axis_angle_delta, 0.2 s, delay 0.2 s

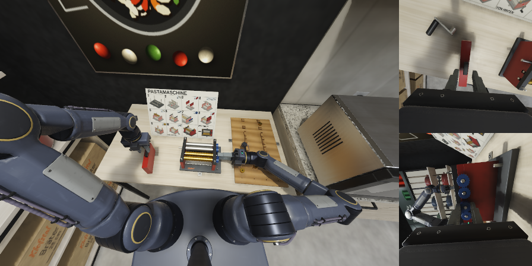R 347 -131 937, 14 99 0, 0 0 -100, 23. L 375 256 996, 0 0 -100, 2 -100 0, 32. Base. Head -3 55. Camera 44 -5 1595, 57 -3 -82, -6 -100 0

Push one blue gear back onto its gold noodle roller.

right position: 0.0 0.3 -0.1; gripper: 0.0
left position: 0.0 0.0 0.0
base: 0.0 0.0 0.0
head: 0.1 0.0
